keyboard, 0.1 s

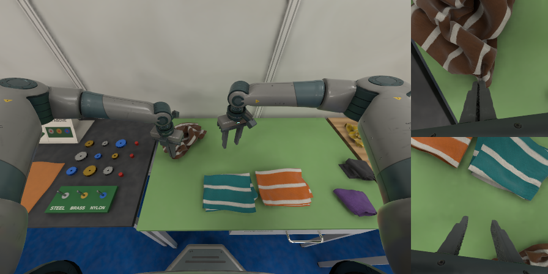R 115 543 445, 1 100 1, -94 1 -35, 50. L -162 618 437, 0 100 1, 97 1 -25, 3. Base. Head 0 48. Camera 1466, 0 75 67, 100 0 0

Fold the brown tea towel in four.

L> d1 s12 q2 x3
